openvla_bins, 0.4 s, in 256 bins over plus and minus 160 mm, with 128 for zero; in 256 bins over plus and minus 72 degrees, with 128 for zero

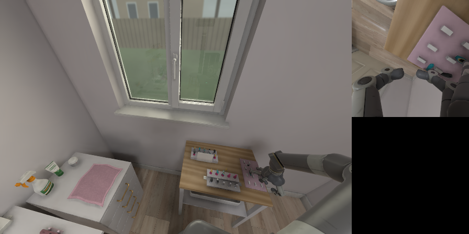R 623 467 783, 21 84 51, -24 -46 85, 27, tips 0 -27 158, 30 124 158, 0 24 160, -30 125 157. Base. Camera 891, 0 -79 -62

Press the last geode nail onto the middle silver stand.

120 108 127 130 144 144 39 128 129 128 128 130 127 128 129 129 128 128 128 128 128 128
